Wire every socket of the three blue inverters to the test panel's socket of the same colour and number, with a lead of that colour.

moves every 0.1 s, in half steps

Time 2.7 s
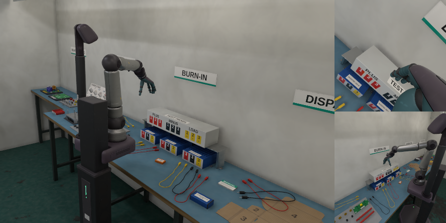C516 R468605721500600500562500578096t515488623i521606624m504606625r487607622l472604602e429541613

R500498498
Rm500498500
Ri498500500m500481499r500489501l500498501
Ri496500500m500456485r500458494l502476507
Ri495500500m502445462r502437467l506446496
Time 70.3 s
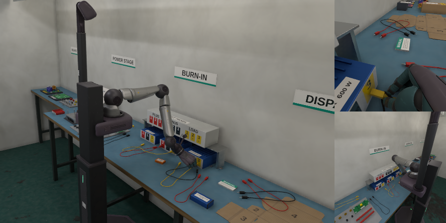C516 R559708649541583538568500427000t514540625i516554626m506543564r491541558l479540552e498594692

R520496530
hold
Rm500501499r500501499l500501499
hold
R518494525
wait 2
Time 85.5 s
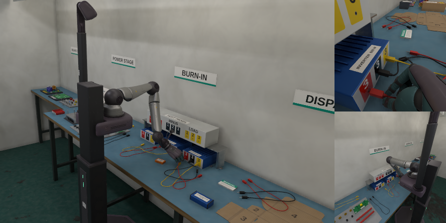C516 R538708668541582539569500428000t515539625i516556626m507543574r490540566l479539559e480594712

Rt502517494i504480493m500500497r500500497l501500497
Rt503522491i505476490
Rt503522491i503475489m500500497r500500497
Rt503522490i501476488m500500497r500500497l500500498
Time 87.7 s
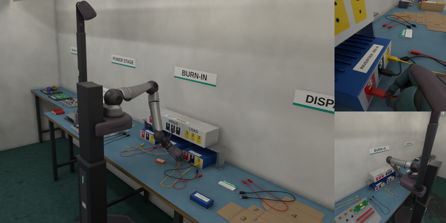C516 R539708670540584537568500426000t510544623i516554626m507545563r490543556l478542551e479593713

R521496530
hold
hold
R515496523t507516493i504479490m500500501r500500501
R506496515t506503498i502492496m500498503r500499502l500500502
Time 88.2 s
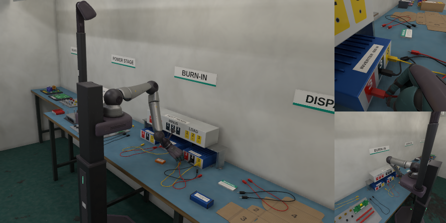C516 R539708670541583538568500427000t510544623i516554626m507545563r490543556l478542551e479593713

R499496508t505487501i499508499m500500506r500499505l501497505
R492496501t505482502i499514500m500499506r500498505l501497507
R492496499t504480502i499514500r500499504
R493492495t501490501i499512500m500500502l500500504e498504500
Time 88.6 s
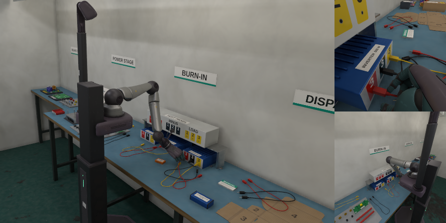C516 R539708671541582539569500428015t515526624i515568625m507543570r490541562l479539558e479593712

R486480486t500497500i500505499m499500502r500500502l500500502e496492501
R476462474i500499500r500500502
R460450459m500500502r500500502
R446446445m500500502r500500502
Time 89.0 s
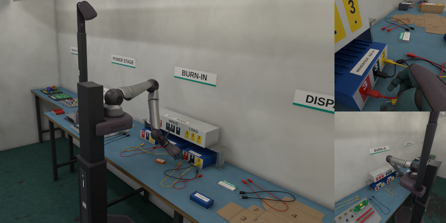C516 R534702667541582539569500428016t515525624i515569625m506543572r490541564l479539560e479590712

R441448440m500500502
R447448443m500500502r500499501e510478485
R461454453r500499501
R471460465
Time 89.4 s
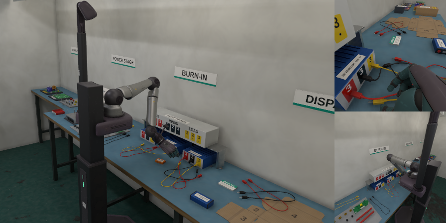C516 R526694658541582539569500428016t515525624i515569625m506543574r490540566l479539560e481585710

R483474477
hold
hold
hold
hold
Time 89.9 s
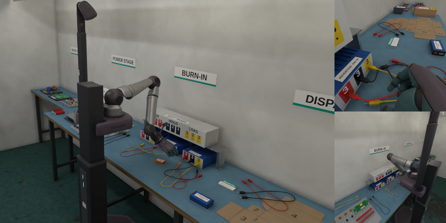C516 R525692656541582539569500428016t515525624i515568625m506543574r490540566l479539560e482583709

B498498500
B494491500
B486482500
B478472500
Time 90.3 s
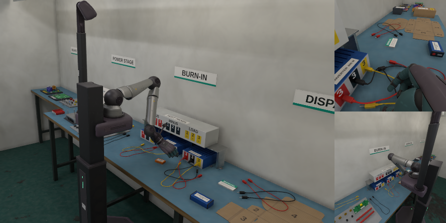C516 R525692651541582539569500428016t515525624i515568625m506543574r490540566l479539560e482583705

B471463500
B467455500
R500500498 B463450500
B460447499
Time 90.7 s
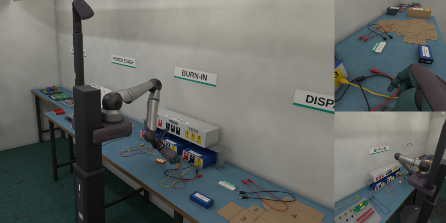C516 R528692626541582539569500428016t515525624i515568625m506543574r490540566l479539560e485583683

B459446499
B459446500
B461448500
B463452500
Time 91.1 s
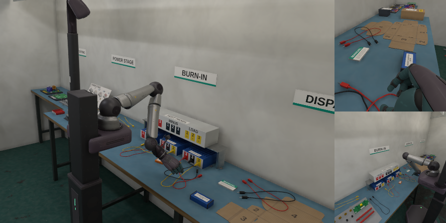C516 R531692599541582539569500428016t515525624i515568625m506543574r490540566l479539560e488583655

B468458500
B474465500
B481474500
B487484500
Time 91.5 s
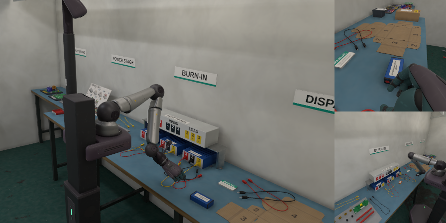C516 R533692581541582539569500428016t515525624i515568625m506543574r490540566l479539560e490583636

B494493500
B499495500
B501490500
B501481500
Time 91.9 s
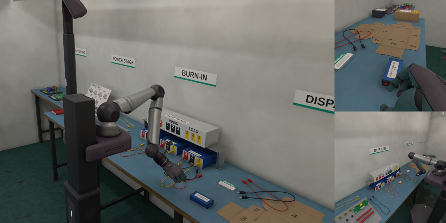C516 R534692580541582539569500428016t515525624i515568625m506543574r490540566l479539560e491583633

B500473500
B500465500
B500458500
B500452499
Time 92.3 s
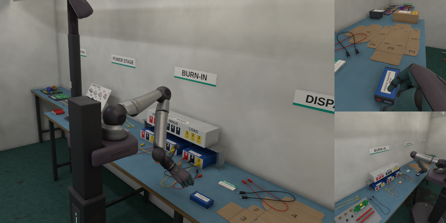C516 R545692568541582539569500428016t515525624i515568625m506543574r490540566l479539560e501583623

B500447499
B500442500
B500437500
B500432500
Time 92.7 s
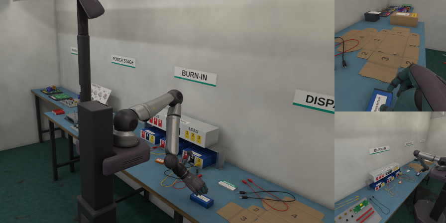C516 R562692550541582539569500428016t515525624i515568625m506543574r490540566l479539560e517583606

B501429500
B501427500
B501426499
B500425499
